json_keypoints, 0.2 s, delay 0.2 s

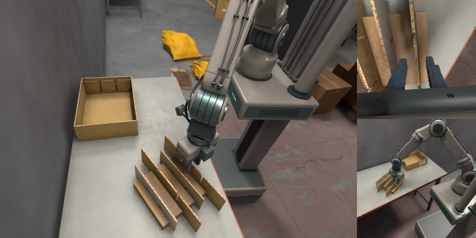R 378 417 80, 0 0 -100, -83 -56 0, 30. Base. Camera 500 728 576, -14 -70 -70, -99 9 11
{"arm": {"points": [378.2, 416.5, 200.3, 399.1, 431.0, 80.4, 357.5, 403.0, 80.3]}, "base": [0.0, 0.0, 0.000]}

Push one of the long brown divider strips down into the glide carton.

{"arm": {"points": [378.3, 415.8, 176.6, 399.1, 430.3, 56.7, 357.5, 402.2, 56.6]}}
